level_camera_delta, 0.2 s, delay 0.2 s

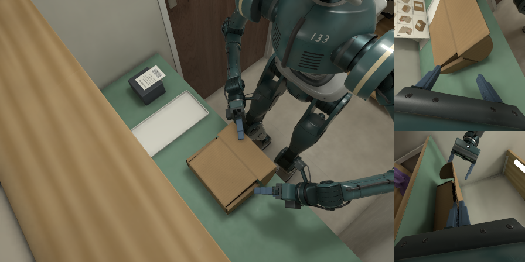R 62 944 428, 5 10 -99, -14 -98 -11, 2. L 134 951 225, -69 69 21, 71 70 4, 85. Base. Camera 1060, -9 90 44, 99 10 0

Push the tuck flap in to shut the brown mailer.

R501529502492500512498 L481532526500499498500 B500500500
